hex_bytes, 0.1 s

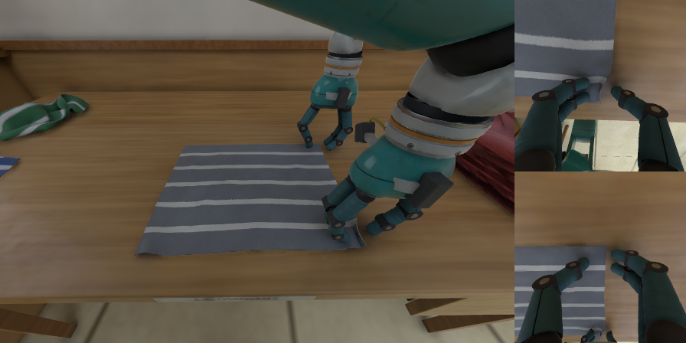R 152 228 360, -1 100 -1, 100 1 3, 30, tips 0 -24 146, 12 23 147, -12 23 146. L 148 230 134, 1 100 -1, 100 -1 1, 30, tips 0 24 146, 12 -23 147, -12 -23 146. Base. Head 0 42. Camera 1050, 0 67 74, 100 0 0

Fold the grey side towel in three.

8007FE80A800800800C2A8008008008008008008008008008007FF80A800800800C18800800800800800800800800800800800800800800
